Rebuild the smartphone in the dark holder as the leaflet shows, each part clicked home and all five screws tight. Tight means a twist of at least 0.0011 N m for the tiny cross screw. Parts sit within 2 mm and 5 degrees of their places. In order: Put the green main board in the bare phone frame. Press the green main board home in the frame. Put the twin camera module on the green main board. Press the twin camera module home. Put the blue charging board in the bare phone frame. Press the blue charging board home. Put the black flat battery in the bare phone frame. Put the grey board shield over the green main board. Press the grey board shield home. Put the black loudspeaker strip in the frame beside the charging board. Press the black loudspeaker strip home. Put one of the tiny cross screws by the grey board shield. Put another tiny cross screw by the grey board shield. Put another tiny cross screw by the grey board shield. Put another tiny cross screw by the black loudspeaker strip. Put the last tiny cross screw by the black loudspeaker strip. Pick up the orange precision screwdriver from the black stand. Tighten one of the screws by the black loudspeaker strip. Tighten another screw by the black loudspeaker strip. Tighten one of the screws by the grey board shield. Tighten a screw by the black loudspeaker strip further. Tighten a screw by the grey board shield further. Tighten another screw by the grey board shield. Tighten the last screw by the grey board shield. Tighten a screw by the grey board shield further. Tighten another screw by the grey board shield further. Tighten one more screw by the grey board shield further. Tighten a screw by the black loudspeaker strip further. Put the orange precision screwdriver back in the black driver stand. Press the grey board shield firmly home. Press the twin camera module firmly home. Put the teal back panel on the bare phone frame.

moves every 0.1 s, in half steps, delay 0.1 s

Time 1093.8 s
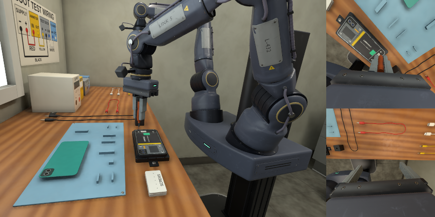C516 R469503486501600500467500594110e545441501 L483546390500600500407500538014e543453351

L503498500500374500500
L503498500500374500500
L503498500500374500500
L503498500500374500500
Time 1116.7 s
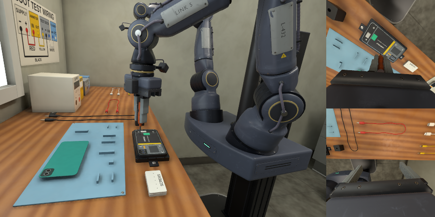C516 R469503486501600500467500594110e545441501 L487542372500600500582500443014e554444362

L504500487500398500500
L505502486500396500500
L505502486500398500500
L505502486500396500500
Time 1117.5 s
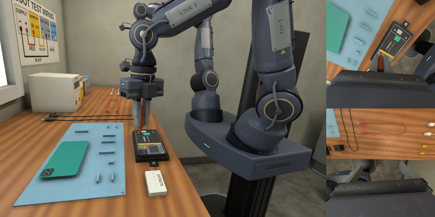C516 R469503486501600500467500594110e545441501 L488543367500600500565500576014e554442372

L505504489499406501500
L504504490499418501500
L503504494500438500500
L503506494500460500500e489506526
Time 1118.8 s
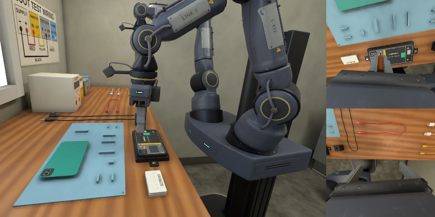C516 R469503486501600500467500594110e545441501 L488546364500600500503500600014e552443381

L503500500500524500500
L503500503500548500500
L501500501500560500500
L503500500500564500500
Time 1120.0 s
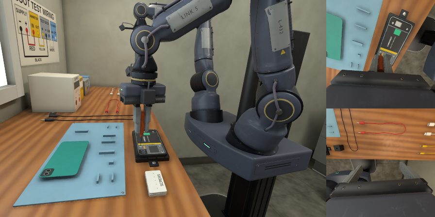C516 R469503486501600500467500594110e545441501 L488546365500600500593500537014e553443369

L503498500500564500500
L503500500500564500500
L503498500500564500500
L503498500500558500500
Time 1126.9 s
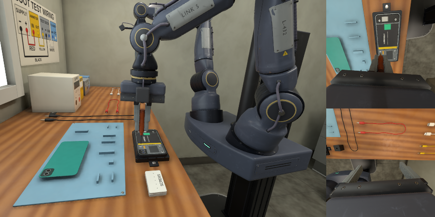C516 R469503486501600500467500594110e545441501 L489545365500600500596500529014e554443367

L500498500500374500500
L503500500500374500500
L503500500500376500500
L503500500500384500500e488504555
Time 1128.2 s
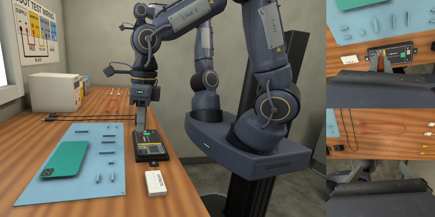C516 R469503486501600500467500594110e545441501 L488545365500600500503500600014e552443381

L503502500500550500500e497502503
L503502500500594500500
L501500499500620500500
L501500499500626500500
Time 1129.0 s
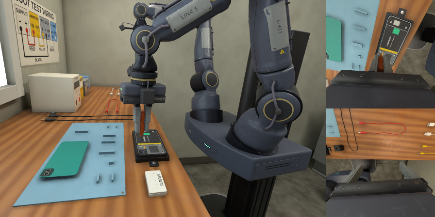C516 R469503486501600500467500594110e545441501 L489546365500600500598500520014e553443369

L503498500500626500500
L503498500500626500500
L503500500501626499500
L501500499501624499500
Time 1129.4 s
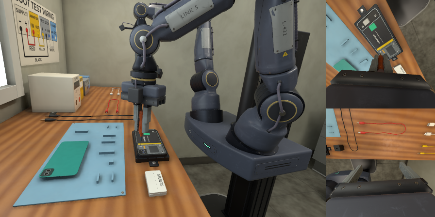C516 R469503486501600500467500594110e545441501 L489546365500600500578500437014e554444361

L501500499500626500500
L501498499500628500500
L503498500500626500500
L501498499500628500500
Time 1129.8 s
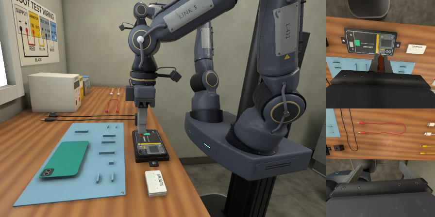C516 R469503486501600500467500594110e545441501 L489546364500600500500500400014e554446355

L501500499500628500500
L500500500500624500500
L501500501501624501500
L503498500501628501500
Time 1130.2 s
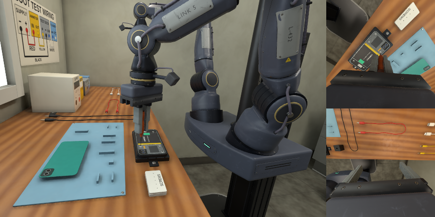C516 R469503486501600500467500594110e545441501 L488546364500600500422500437014e554447350

L503498500500628500500
L503500500499626501500
L500500500500624500500
L503498500500628500500
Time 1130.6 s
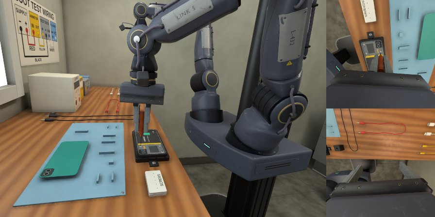C516 R469503486501600500467500594110e545441501 L488546365500600500403500523014e554450344

L501498501500626500500
L501500501500628500500
L501500501500626500500
L503500500500620500500
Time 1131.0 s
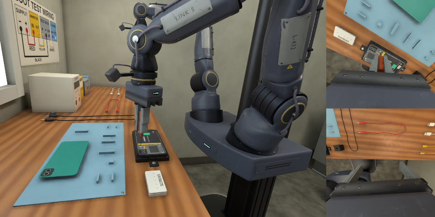C516 R469503486501600500467500594110e545441501 L488546365500600500457500590014e554453339

L503498500501576501500
hold
hold
L503500500500500500500
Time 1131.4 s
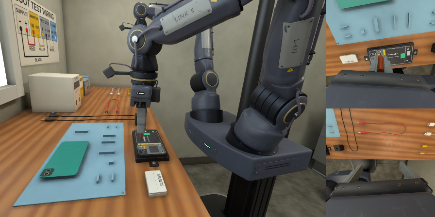C516 R469503486501600500467500594110e545441501 L489546365500600500500500600014e554454337

hold
L501498499
L500496500
L500494500500492500500
L503494500500450500500
L503496500500406500500
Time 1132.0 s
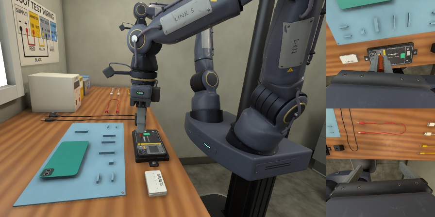C516 R469503486501600500467500594110e545441501 L488546365500600500495500600014e554453338

L503496500500380500500
L500498500500374500500
L501498499500374500500
L503498500500374500500
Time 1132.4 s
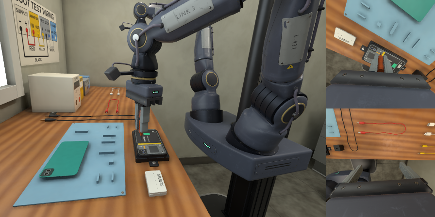C516 R469503486501600500467500594110e545441501 L488545364500600500423500564014e555450343

L503498500500376500500
L501498501500372500500
L501500499500374500500
L501498499500374500500
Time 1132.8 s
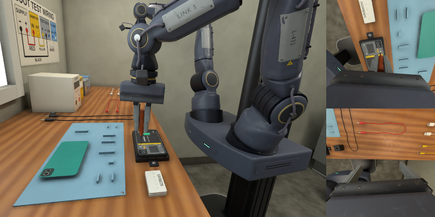C516 R469503486501600500467500594110e545441501 L488545365500600500402500479014e555448348

L503498500500374500500
L501498501500372500500
L503500500500376500500
L503500500500374500500
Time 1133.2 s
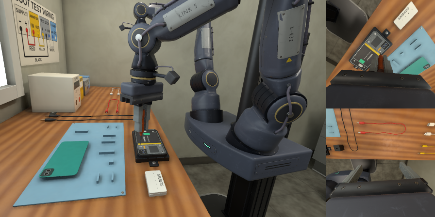C516 R469503486501600500467500594110e545441501 L488545364500600500455500411014e555446353

L503498500500374500500
L501498501500374500500
L501498501500374500500
L503498500501372501500
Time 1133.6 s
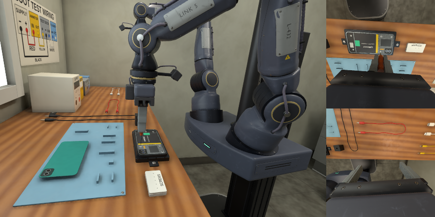C516 R469503486501600500467500594110e545441501 L488545365500600500541500409014e554444359

L503498500501376501500
L503498500500374500500
L501500501500372500500
L500500500500374500500
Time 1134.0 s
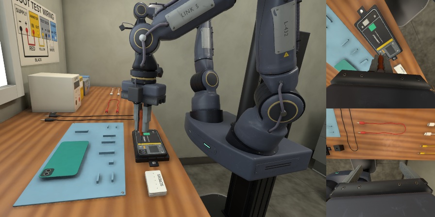C516 R469503486501600500467500594110e545441501 L489545365500600500597500475014e554443365

L501498499500374500500
L501498499500376500500
L503498500500376500500
L503500500500376500500
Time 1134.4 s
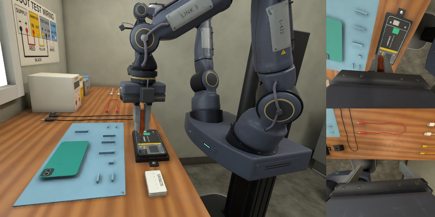C516 R469503486501600500467500594110e545441501 L488545365500600500580500560014e553443373

L503500500499376501500
L501502501499382501500
L500500500500422500500e489504540
L501498499500470500500
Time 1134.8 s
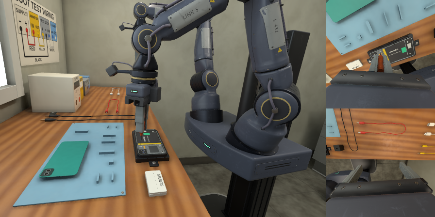C516 R469503486501600500467500594110e545441501 L488545365500600500509500600014e552443382

hold
hold
L503502500
L503504500500508500500e495504511
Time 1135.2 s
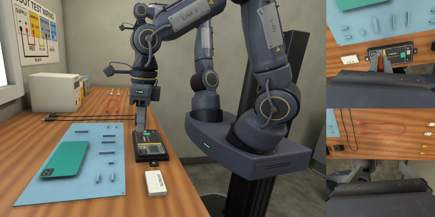C516 R469503486501600500467500594110e545441501 L488545365500600500503500600014e551443382

L503502500500548500500e497502500
L504500499500594500500
L503500497500622500500
L503500497500626500500
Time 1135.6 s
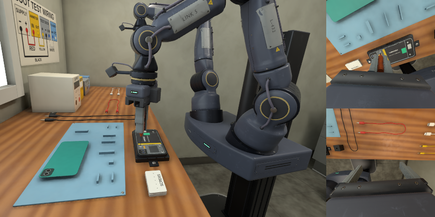C516 R469503486501600500467500594110e545441501 L489546365500600500545500589014e552443378

L503498500500626500500
L503498500500624500500
L503498500500624500500
L501498499500626500500
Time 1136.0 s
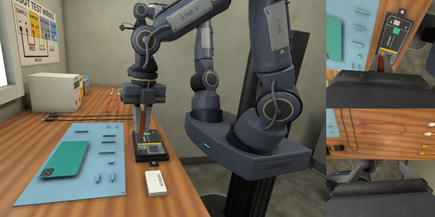C516 R469503486501600500467500594110e545441501 L489546365500600500598500520014e553443369

L503500500500626500500
L503500500500624500500
L503498500500624500500
L501500499500626500500
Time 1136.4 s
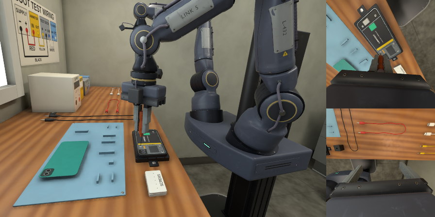C516 R469503486501600500467500594110e545441501 L489546365499600500578500437014e554444362

L501500499500628500500
L501500499500626500500
L501500499500626500500
L501498499500624500500
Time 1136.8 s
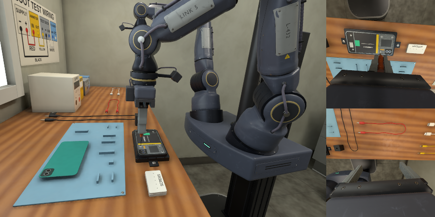C516 R469503486501600500467500594110e545441501 L489546364500600500499500400014e554445355

L501500501500626500500
L501500501499624501500
L500500500499626501500
L501500499500626500500
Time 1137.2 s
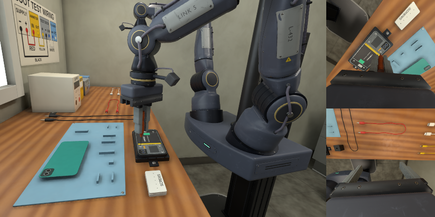C516 R469503486501600500467500594110e545441501 L488546364500600500422500437014e554447350

L501500499500628500500
L503500500500626500500
L503500500500628500500
L503500500500628500500
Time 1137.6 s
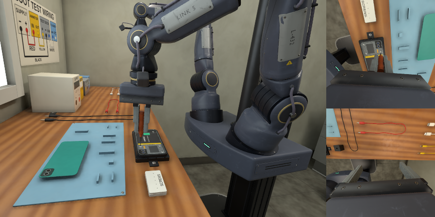C516 R469503486501600500467500594110e545441501 L488546364500600500402500522014e554450345

L503500500500628500500
L503500500500626500500
L501500501500626500500
L501500501500616500500
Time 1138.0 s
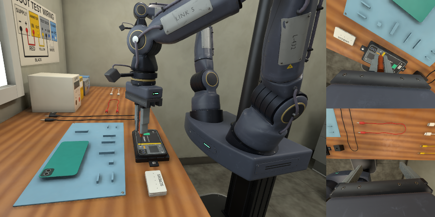C516 R469503486501600500467500594110e545441501 L488546364500600500457500590014e554452339

L501498501500574500500
L503498500500530500500
hold
L503500500
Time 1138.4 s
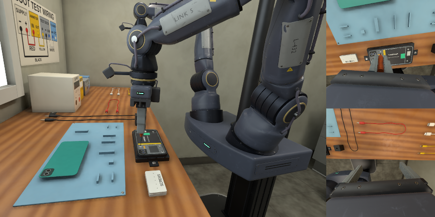C516 R469503486501600500467500594110e545441501 L488546365500600500501500600014e554454337

hold
hold
L501500501
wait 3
L503498500
L503496500501492501500
L503494500501450501500
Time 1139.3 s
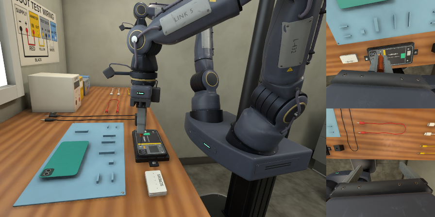C516 R469503486501600500467500594110e545441501 L489546365500600500499500600014e554453337

L503496500500406500500
L500498500500380500500
L500498500500374500500
L501498499500372500500
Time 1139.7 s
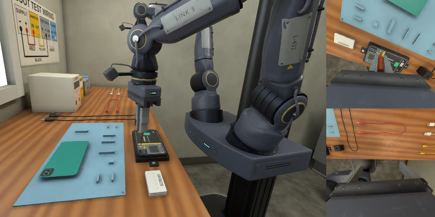C516 R469503486501600500467500594110e545441501 L488546365500600500430500572014e554451342

L503498500500376500500
L503498500500376500500
L503498500500374500500
L501498499500374500500
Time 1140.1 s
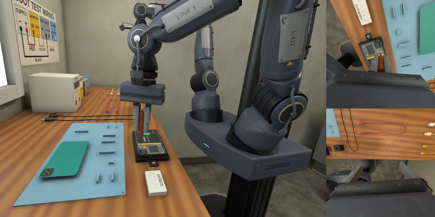C516 R469503486501600500467500594110e545441501 L489546365500600500400500491014e555448347

L500498500500374500500
L501498501500374500500
L503500500500374500500
L503500500500374500500
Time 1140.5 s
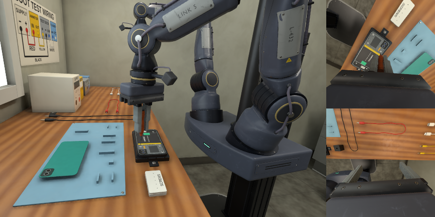C516 R469503486501600500467500594110e545441501 L489546365500600500445500417014e555446352

L503498500500374500500
L501498501500374500500
L503498500500376500500
L503500500500374500500
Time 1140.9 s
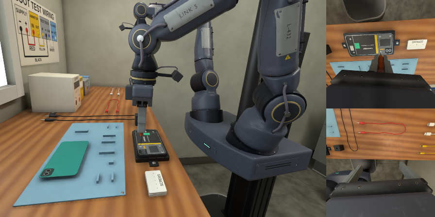C516 R469503486501600500467500594110e545441501 L489546365500600500530500405014e554445357

L503498500500372500500
L501498501500372500500
L500498500500376500500
L503500500500374500500
